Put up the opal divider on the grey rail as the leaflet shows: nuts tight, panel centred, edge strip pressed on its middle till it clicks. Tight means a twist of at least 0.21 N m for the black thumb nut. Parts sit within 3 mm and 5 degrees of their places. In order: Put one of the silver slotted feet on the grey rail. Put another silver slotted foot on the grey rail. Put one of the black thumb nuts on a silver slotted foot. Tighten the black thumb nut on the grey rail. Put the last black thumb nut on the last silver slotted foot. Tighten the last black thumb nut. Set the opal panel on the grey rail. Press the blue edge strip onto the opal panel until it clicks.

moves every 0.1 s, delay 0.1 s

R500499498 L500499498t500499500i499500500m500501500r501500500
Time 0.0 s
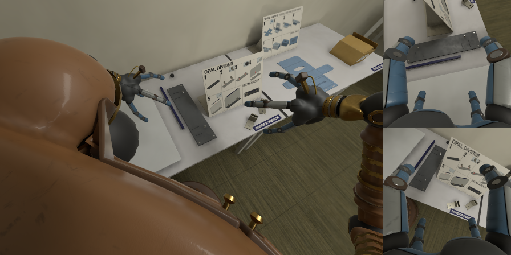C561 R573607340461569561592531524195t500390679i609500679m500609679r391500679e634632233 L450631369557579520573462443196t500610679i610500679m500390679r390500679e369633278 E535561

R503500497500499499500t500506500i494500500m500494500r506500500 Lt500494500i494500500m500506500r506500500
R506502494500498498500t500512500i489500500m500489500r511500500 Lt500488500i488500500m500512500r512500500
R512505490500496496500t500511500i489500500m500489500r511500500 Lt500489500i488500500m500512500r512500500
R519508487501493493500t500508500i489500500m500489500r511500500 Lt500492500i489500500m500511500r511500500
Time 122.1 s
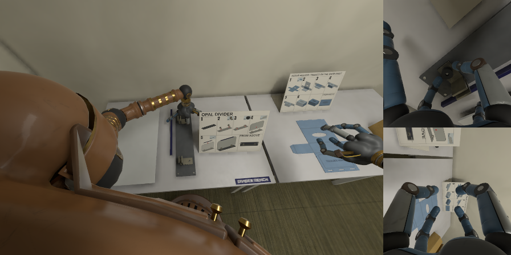C557 R654639333495557582568442545064t500458679i542500678m500542679r458500679e633628177 L487717411501600500521500402043t500531679i646500658m500469679r356500659e405632348 E526557

L500500500500466501500r497500497
L499499499500468500500e509512492
L499499499500480500500r497500497
hold
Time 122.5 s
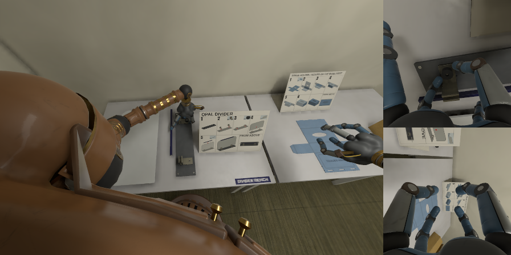C557 R654639333495557582568442545064t500458679i542500678m500542679r458500679e633628177 L487717411500600499567499426043t500531679i646500658m500469679r356500660e408638343 E526557

hold
hold
Lt500495500m500505500r498500498
hold
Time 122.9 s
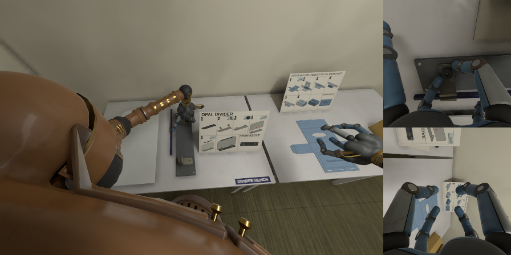C557 R654639333495557582568442545064t500458679i542500678m500542679r458500679e633628177 L487717411500600499571500430042t500531679i646500658m500469679r356500660e409639343 E526557

Lt500495500m500505500
Lt500495500m500506500r497500497
Lt500495500m500505500
Lt500495500m500503500
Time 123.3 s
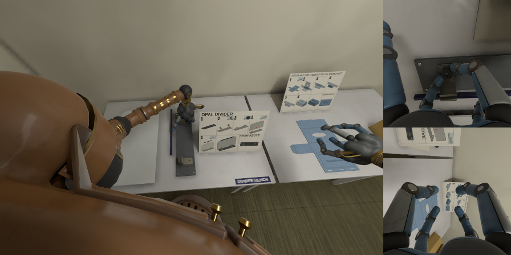C557 R654639333495557582568442545064t500458679i542500678m500542679r458500679e633628178 L487717411500600499571500430029t500524679i646500658m500475680r358500661e409639343 E526557

Lt500494497i499500501m500509495r497500497
Lt500485490i495500504m500524485r500500499
Lt500476484i493500506m500537475r503500503
Lt500474482i492500506m499538473r506500504
Lt500475483i492500506m499537474r506500504
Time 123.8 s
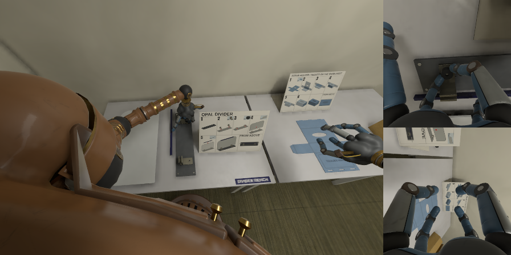C557 R654639333495557582568442545064t500458679i542500678m500542679r458500679e633628177 L487717411500600499571500430025t500522678i642500661m501477678r362500664e409639343 E526557

Lt500475484i492500506r507500505
Li492500505m498537474r508500505
Li492500505r508500505
Li492500505r507500504
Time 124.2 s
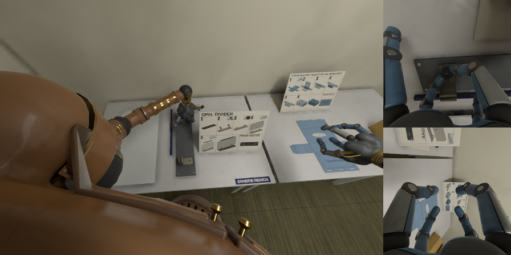C557 R654639333495557582568442545064t500458679i542500678m500542679r458500679e633628177 L487717411500600499571500429024t500521678i632500668m501477678r370500670e409639343 E526557

Li492500505r507500504
Li491500505
hold
hold
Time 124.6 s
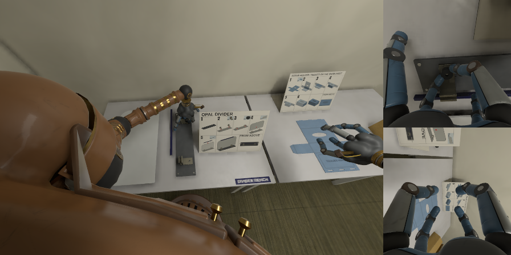C557 R654639333495557582568442545064t500458679i542500678m500542679r458500679e633628177 L487717411500600499571500429024t500521678i622500675m501477678r378500675e409639343 E526557

Li497500501r502500501
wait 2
L500498500500503500500
L500498500500508500500
L500498500500510499500
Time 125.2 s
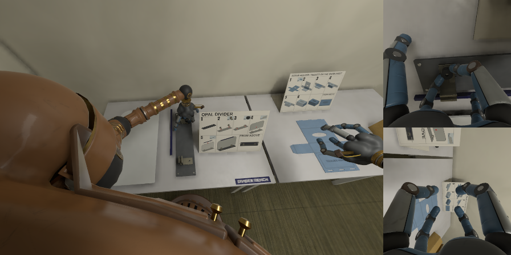C557 R654639333495557582568442545064t500458679i542500678m500542679r458500679e633628177 L487717411500600499568500427024t500521678i616500677m500477678r381500676e409638344 E526557

L499498499500510499500
L499498499500510500500
L499498499500510500500
L499498499500510500500i499500500m505537474r501500500e498493506
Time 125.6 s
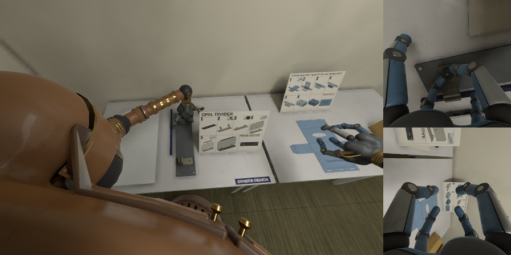C557 R654639332495557582568442545064t500458679i542500678m500542679r458500679e633628177 L488717411500600500557500418024t500521678i616500677m496478678r381500676e408637344 E526557

L499498499500510500500
L499498499500510500500
L499498499500510500500m510536475r503500501
L499498498500510500500
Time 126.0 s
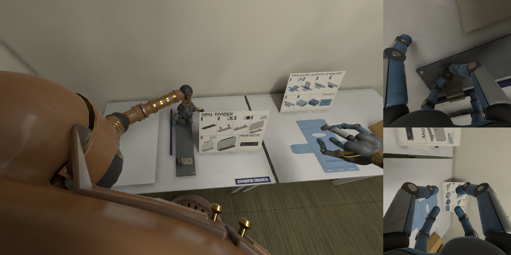C557 R654639332495557582568442545064t500458679i542500678m500542679r458500679e633628177 L488717412500600500542500409022t500521677i615500677m492479677r382500676e407635347 E526557

L499498498500510500500
L499498499500511500500t499476485m514536475
L499498499500511500500e499492507
L499498499500511500500t499477485m517536475
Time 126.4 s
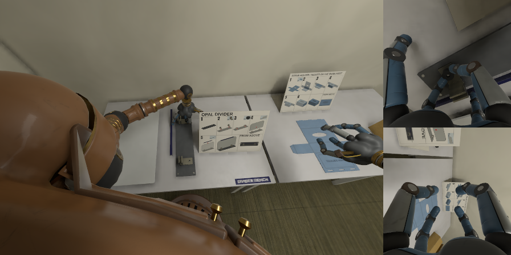C557 R654639332495557582568442545064t500458679i542500678m500542679r458500679e633628177 L488717411500600500528500404022t500520677i615500677m490479677r384500677e406633348 E526557

L498498499500510500500t498477485m518536474
L498498499500507500500t498477485m520536474
Lt498477485
Lt498477485m521536474
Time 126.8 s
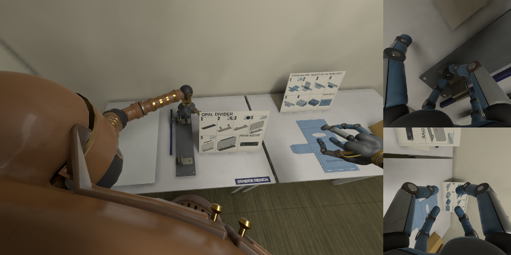C557 R654639332495557582568442545064t500458679i542500678m500542679r458500679e633628177 L488717411500600500517500402021t500520677i615500677m490479677r384500677e405631349 E526557

Lt498477485m522536474
Lt497482488m520533477
Lt498491495i499500500m521521488r501500500
Lt499524508i497500501m514490504r503500501
Lt500563509i496500502m509444509r504500502
L501499498t500581501i496500501m503423503r504500501
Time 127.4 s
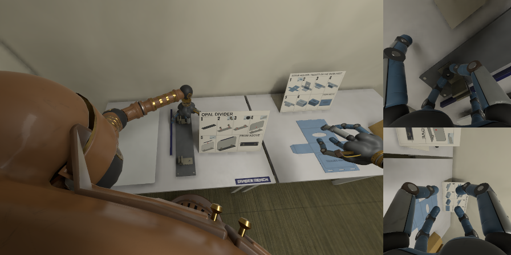C557 R654639332495557582568442545064t500458679i542500678m500542679r458500679e633628177 L488717412500600500518500402027t500525679i614500677m496478678r386500677e405631349 E526557

Lt500559494i497500501m498437499r503500501
Lt500528493m500462494
Lt500510496m500479494
Lm500488496
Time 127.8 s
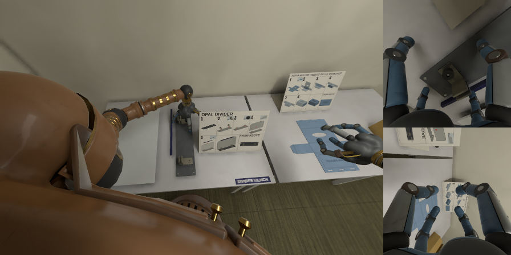C557 R654639333495557582568442545064t500458679i542500678m500542679r458500679e633628178 L488717412500600500516500401188t500607680i610500679m500399682r390500679e405631349 E526557

hold
hold
L499494499t500494500i497500500m500503500r503500500
L500488499t500488500i491500500m500509500r509500500
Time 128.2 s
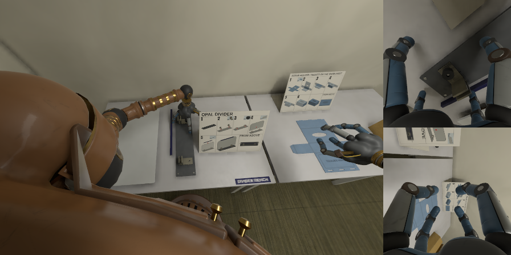C557 R654639333495557582568442545064t500458679i542500678m500542679r458500679e633628177 L488717411500600500516500401196t500609679i610500679m500391679r390500679e405631349 E526557

L502481500500499499500t500488500i488500500m500512500r512500500
L507476500500498498500t500491500i488500500m500511500r511500500
L514470500499498497500t500494500i488500500m500511500r511500500e504491510
L522466500499497496500t500496500i488500500m500511500r511500500e508490513
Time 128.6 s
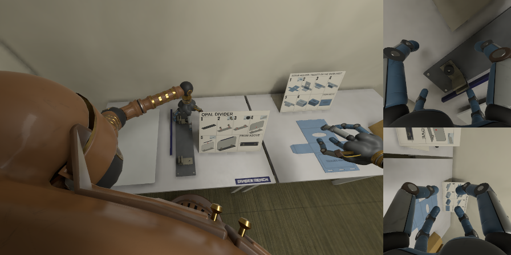C557 R654639333495557582568442545064t500458679i542500678m500542679r458500679e633628177 L490709412501600500518500402173t500596679i597500679m500404679r403500679e405630350 E526557

L530467501499495495500t500496500i488500500m500511500r511500500e514493513
L537471501499494494500t500494500i488500500m500511500r511500500e520496513
L542476501499493493500t500492500i488500500m500511500r511500500e524498512
L545481501499493493500t500491500i488500500m500511500r511500500
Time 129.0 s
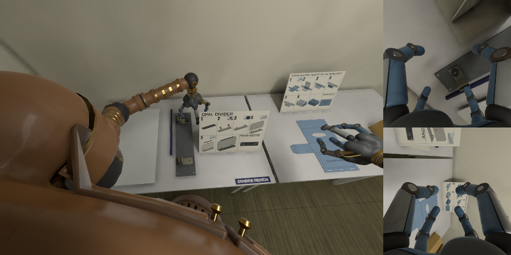C557 R654639333495557582568442545064t500458679i542500678m500542679r458500679e634628178 L503695412509600499524497403153t500589679i582500679m500417679r416500679e410627355 E526557

L547486501499494492500t500491500i488500500m500512500r511500500
L548490501499494492500t500491500i488500500m500512500r512500500
L549495501498493492500t500491500i488500500m500512500r512500500e532501508
L550498501498493492500t500491500i488500500m500512500r512500500e532500508
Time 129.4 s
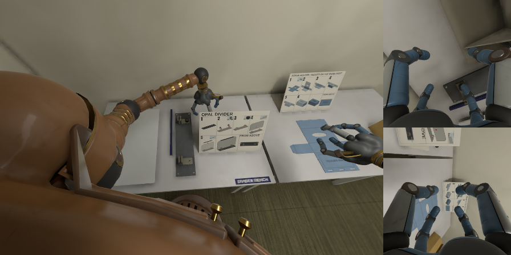C557 R654639332495557582568442545064t500458679i542500678m500542679r458500679e633628177 L525689413519598498534491406127t500578679i567500679m500431679r430500679e422627359 E526557

L550499502499493492500t500490500i488500500m500512500r512500500e533501506
L551499501499493492500t500488500i488500500m500512500r512500500e534502503
L550500501498494492500t500488500i488500500m500513500r513500500e535501502
L550502501498494492500t500488500i488500500m500513500r513500500e535500502
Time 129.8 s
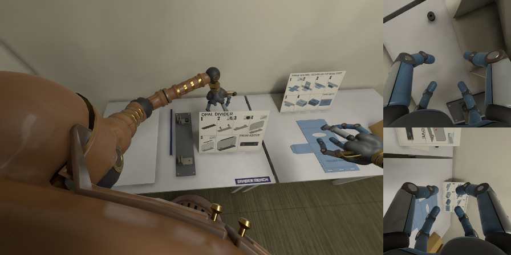C557 R654639332495557582568442545064t500458679i542500678m500542679r458500679e633628177 L548688413530595497543484411099t500564679i553500679m500446679r445500679e437627362 E526557

L549504502499493491500t500488500i495500500m500506500r507500500e534500501
L548507502499493491500t500488500i495500500m500505500r506500500e535501499
L547512501498493492500t500488500e536501497
L545516501498494492500t500494498i488500496m500513496r513500496e537501495
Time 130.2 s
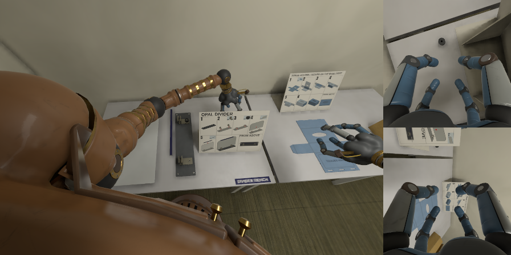C557 R654639332495557582568442545064t500458679i542500678m500542679r458500679e633628177 L571690414541591496549475416072t500548679i543500679m500457679r456500679e452627363 E526557

L542519502498494492500t500499500i499500500m500501500r502500500e537501493
L538522501498494492500t500499500e536501492
L531521501498495493500
L524517501499496494500r498500500
